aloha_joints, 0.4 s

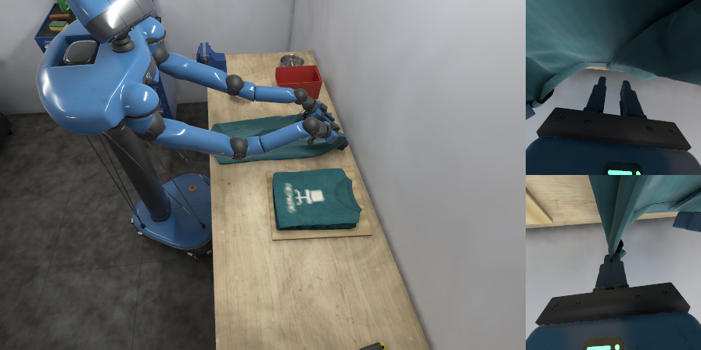R joints -2 54 58 10 -58 -11, 881 -156 996, 80 17 -58, -21 98 0, 2. L joints -13 64 26 8 -37 -10, 892 8 931, 76 -26 -59, 33 95 0, 28. Torso joints 565. Base. Camera 352 -1025 1991, 11 57 -81, 99 -15 3
[-0.227, 1.116, 0.450, 0.146, -0.639, -0.177, 0.30, -0.034, 0.936, 1.011, 0.172, -1.005, -0.196, 0.03, 0.565, 0.000, 0.000, 0.000]

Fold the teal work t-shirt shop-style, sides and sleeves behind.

[-0.230, 1.021, 0.717, 0.112, -0.811, -0.140, 0.33, -0.034, 0.935, 1.014, 0.171, -1.006, -0.195, 0.00, 0.565, 0.000, 0.000, 0.000]
